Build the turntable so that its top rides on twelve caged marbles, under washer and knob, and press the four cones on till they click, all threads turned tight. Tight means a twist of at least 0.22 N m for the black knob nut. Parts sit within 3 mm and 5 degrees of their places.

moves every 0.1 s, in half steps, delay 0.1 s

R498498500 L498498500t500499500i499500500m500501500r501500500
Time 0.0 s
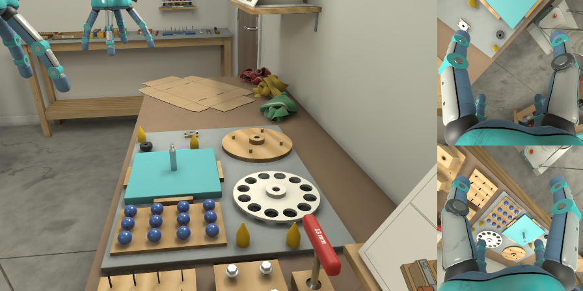C526 R433526341500600500492500600126t500427623i572500623m500572623r428500623e411485272 L439533441499600500507500400126t500573623i573500623m500427623r427500623e382492484

L498502500t500491500i491500500m500509500r509500500
L498510500t500488500i488500500m500512500r512500500
L498510500t500489500i489500500m500511500r511500500
Lt500492500i489500500m500511500r511500500
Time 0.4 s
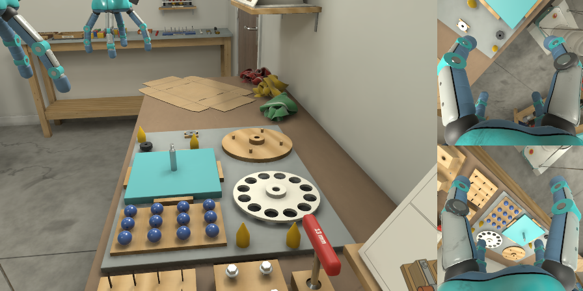C526 R433526341500600500492500600126t500427623i572500623m500572623r428500623e411485272 L439535441499600500507500400112t500563623i563500624m500437624r437500624e382493484

Lt500494500i489500500m500511500r511500500
Lt500495500i489500500m500511500r511500500
Lt500495500i489500500m500511500r511500500
Lt500494500i489500500m500511500r511500500
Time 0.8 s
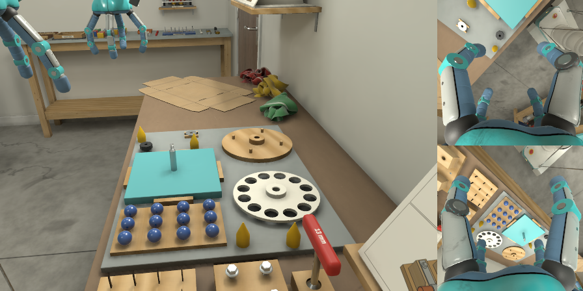C526 R433526341500600500492500600126t500427623i572500623m500572623r428500623e411485272 L439535441499600500507500400091t500554624i550500623m500450624r450500624e382493484

Lt500492500i489500500m500511500r511500500
L496494500t500491500i489500500m500511500r511500500
Lt500491500i495500500m500505500r505500500
Lt500491500i495500500m500505500r505500500
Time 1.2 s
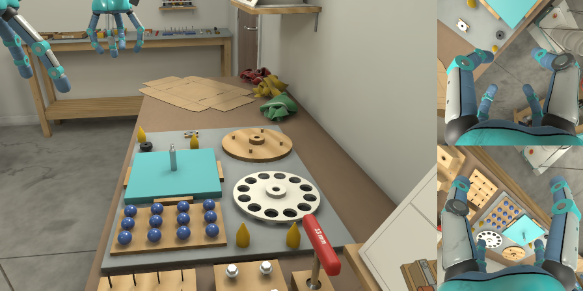C526 R433526341500600500492500600126t500427623i572500623m500572623r428500623e411485272 L439535441499600500507500400067t500543624i537500624m500463624r463500624e382493484

Lt500499499i496500499m500504499r504500499
Lt500489497i481500494m500519494r519500494
Lt500495500i499500500m500501500r501500500
Lt500496501
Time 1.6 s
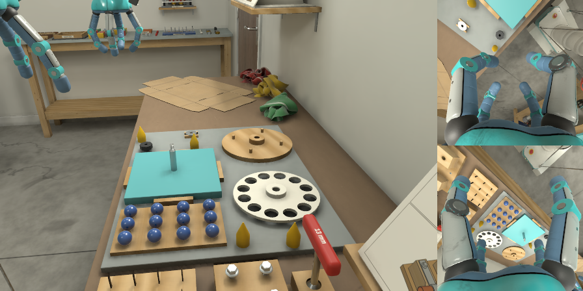C526 R433526341500600500492500600126t500427623i572500623m500572623r428500623e411485272 L439535441499600500507500400048t500535622i527500621m500473621r473500621e382493484

Lt500500501 B501500494
B504500482
B508500466
L500498498 B511499453
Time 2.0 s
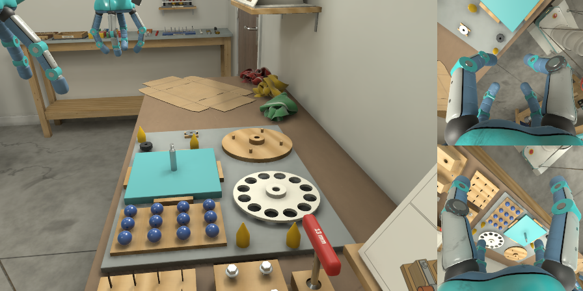C526 R433526338500600500495500600126t500427623i572500623m500572623r428500623e410485271 L442535438500600500504500400054t500534623i533500623m500467623r467500623e385493484

R502498496 L504498496 B513497443
B515496436
L500498498 B516493436
R498498500 B516491440
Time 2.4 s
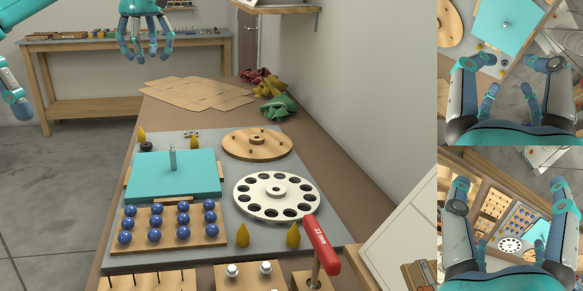C526 R433526320500600500515500599126t500427623i572500623m500572623r428500623e398485260 L462535416500600500484500401054t500534623i533500623m500467623r467500623e413493473

B516489448
B515486456
B514484467
B512482478
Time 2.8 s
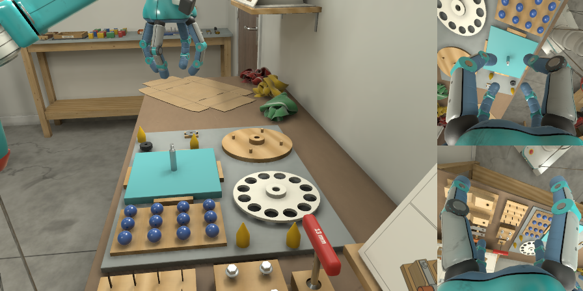C526 R429526301500600501535499594126t500427623i572500623m500572623r428500623e382485250 L478535389500600501464500407054t500534623i533500623m500467623r467500623e443493455

L498498502 B509480491
R498496504 B507479498
L494494506
hold
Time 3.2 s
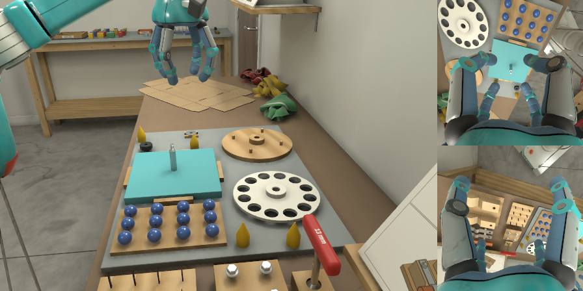C526 R429526297500600501539500592126t500427623i572500623m500572623r428500623e378485247 L482535383500600501460500408054t500534623i533500623m500467623r467500623e452493448

hold
hold
hold
hold
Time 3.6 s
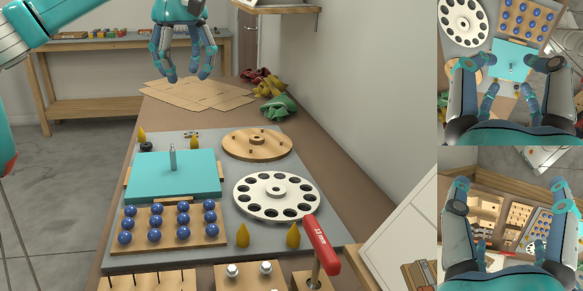C526 R429526298500600500539500592126t500427623i572500623m500572623r428500623e379485247 L481535384500600500461500408054t500534623i533500623m500467623r467500623e451493449

B500500500
L502498500500498500500
L512502497498490498500
L539512490496478496500e517522485
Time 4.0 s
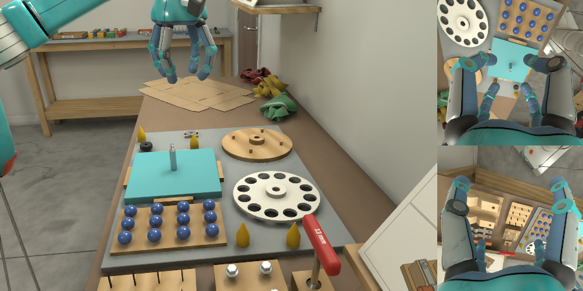C526 R429526298500600500539500592126t500427623i572500623m500572623r428500623e379485248 L481535385500600500462500408054t500534623i533500623m500467623r467500623e451493449

L563526484496464494500e525540478
L579540485494452494500e532552470
L589554490492440493500e534568468
L596572498492432495500e532576466
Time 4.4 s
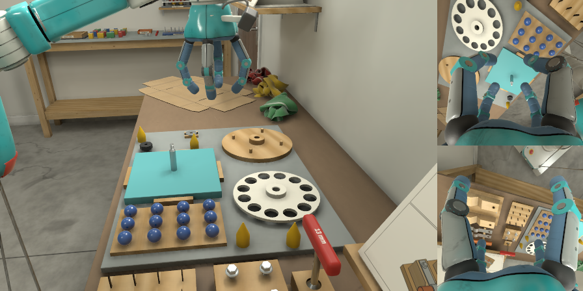C526 R430526298500600501539500592126t500427623i572500623m500572623r428500623e379485247 L497542381504600497491498400054t500534623i534500623m500467623r467500623e456500444

L594592510494428500500e526586470
L583606521496424502500e524592469
Re500500500 L568616534498426504500e516594477
L549616543502432506500e507584482
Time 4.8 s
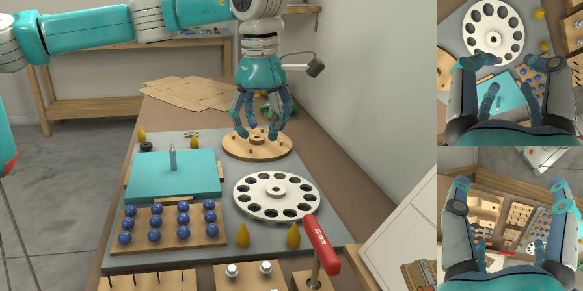C526 R430526298500600501539500592126t500427623i572500623m500572623r428500623e379485247 L516563383505600496545494411054t500534623i534500623m500467623r467500623e462519437

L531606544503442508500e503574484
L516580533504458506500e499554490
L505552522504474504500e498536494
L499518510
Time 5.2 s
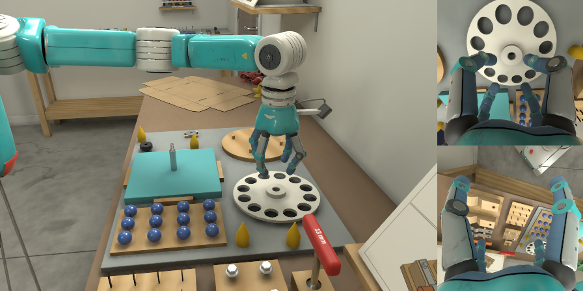C526 R430526298500600501539500592126t500427623i572500623m500572623r428500623e379485247 L523585392500600500576500435054t500534623i534500623m500467623r466500623e463534433

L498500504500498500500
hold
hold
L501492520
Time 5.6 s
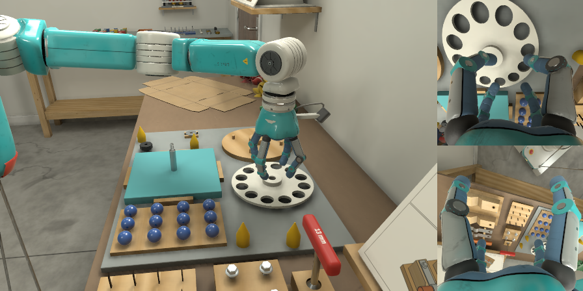C526 R430526298500600501539500592126t500427623i572500623m500572623r428500623e379485247 L523586392500600500577500437054t500534623i534500623m500467623r466500623e463536433

L502490538500500498500
L501494544
L502502536
L501502520
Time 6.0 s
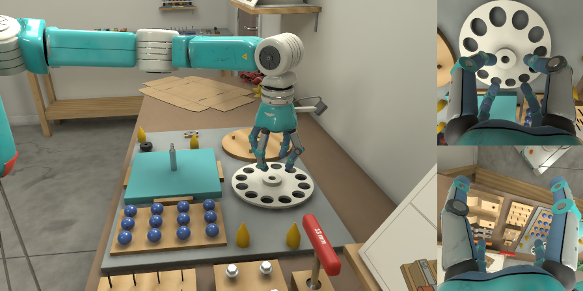C526 R430526298500600500539500592126t500427623i572500623m500572623r428500623e379485247 L524585401500600500577500437054t500534623i534500623m500467623r466500623e462536439

hold
hold
L496498502
hold
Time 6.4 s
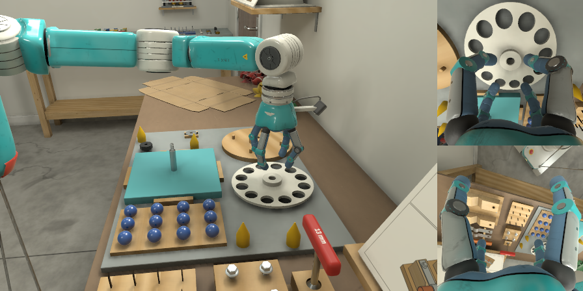C526 R430526298500600501539500592126t500427623i572500623m500572623r428500623e379485247 L524586401500600500577500437054t500534623i534500623m500467623r466500623e462536440

hold
L498522498
L498546498
L498552500
